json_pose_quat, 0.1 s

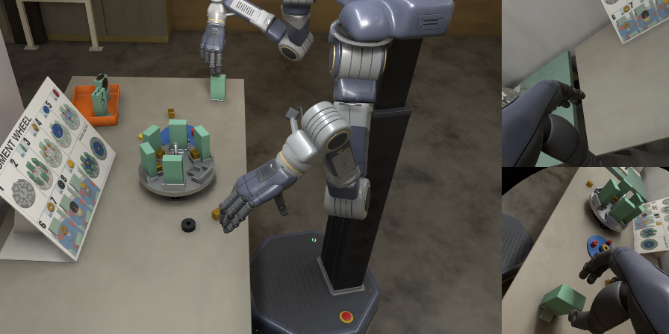R 270 -421 128, 0 0 -100, 34 94 0, 46, tips 15 16 125, 23 77 125, 6 78 125, -10 40 66, -21 39 59. L 341 419 274, 0 0 -100, -100 0 0, 96, tips 15 12 123, 21 -106 124, 4 -106 125, -13 -107 122, -28 -104 102. Base. Camera 527 1099 987, -19 -74 -64, -98 22 4
{"right": {"position": [0.270, -0.421, 0.128], "rotation": [0.001, -0.175, -0.985, -0.001], "gripper": 0.046, "thumb": [0.015, 0.016, 0.125], "index": [0.023, 0.077, 0.125], "middle": [0.006, 0.078, 0.125], "ring": [-0.010, 0.040, 0.066], "little": [-0.021, 0.039, 0.059]}, "left": {"position": [0.341, 0.419, 0.274], "rotation": [0.000, 0.707, -0.707, 0.001], "gripper": 0.096, "thumb": [0.015, 0.012, 0.123], "index": [0.021, -0.106, 0.124], "middle": [0.004, -0.106, 0.125], "ring": [-0.013, -0.107, 0.122], "little": [-0.028, -0.104, 0.102]}, "base": [0.000, 0.000, 0.000]}

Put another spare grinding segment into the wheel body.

{"right": {"position": [0.270, -0.421, 0.121], "rotation": [0.002, -0.175, -0.985, 0.001], "gripper": 0.047, "thumb": [0.015, 0.015, 0.125]}, "left": {"position": [0.341, 0.419, 0.275]}}
